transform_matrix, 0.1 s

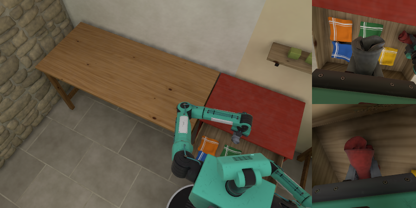R 511 -256 660, 41 0 -91, -91 0 -41, 23. L 500 27 951, 0 0 -100, -1 -100 0, 24. Base. Camera -273 174 2385, 45 27 -85, 47 -88 -4
right matrix: 0.004 -0.911 0.413 0.511 -1.000 -0.004 0.001 -0.256 0.000 -0.413 -0.911 0.660; gripper: 0.023
left matrix: 1.000 -0.009 0.002 0.500 -0.009 -1.000 -0.004 0.027 0.002 0.004 -1.000 0.951; gripper: 0.024
base: 0.000 0.000 0.000

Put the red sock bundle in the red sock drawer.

right matrix: 0.004 -0.911 0.412 0.513 -1.000 -0.003 0.002 -0.256 -0.001 -0.412 -0.911 0.659; gripper: 0.034
left matrix: 1.000 -0.008 0.002 0.500 -0.008 -1.000 -0.004 0.027 0.002 0.004 -1.000 0.951; gripper: 0.022
